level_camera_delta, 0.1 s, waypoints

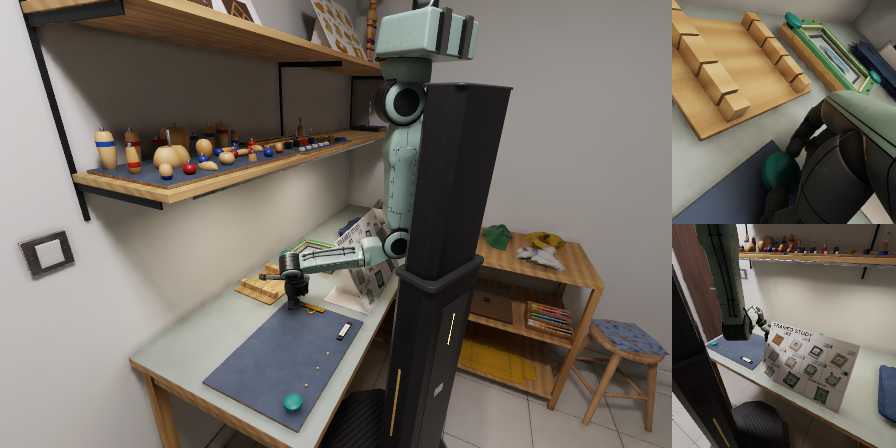R -139 723 981, 0 100 0, 9 0 100, 23, tips 22 26 129, 23 84 130, 8 52 82, -13 49 73. Base. Camera 741, 1 38 93, 100 -3 0

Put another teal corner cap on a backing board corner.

R500495500500500500485t501511496i502489496m500500497r500501498 B500500500
